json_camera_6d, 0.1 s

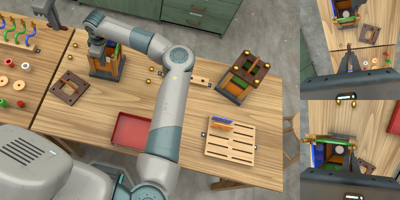R -216 -172 1076, -8 40 91, -19 89 -41, 5. L -394 -314 987, -7 40 91, -19 89 -41, 13. Base. Camera 1053, 8 -40 -91
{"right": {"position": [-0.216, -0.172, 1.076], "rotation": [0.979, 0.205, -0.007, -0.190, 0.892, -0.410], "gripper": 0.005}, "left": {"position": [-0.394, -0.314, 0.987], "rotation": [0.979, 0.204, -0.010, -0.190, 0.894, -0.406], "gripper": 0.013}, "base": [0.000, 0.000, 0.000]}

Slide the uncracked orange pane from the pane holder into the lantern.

{"right": {"position": [-0.218, -0.162, 1.099], "rotation": [0.979, 0.206, -0.006, -0.190, 0.893, -0.408], "gripper": 0.000}, "left": {"position": [-0.394, -0.314, 0.987], "rotation": [0.979, 0.204, -0.008, -0.190, 0.894, -0.407], "gripper": 0.000}, "base": [0.000, 0.000, 0.000]}
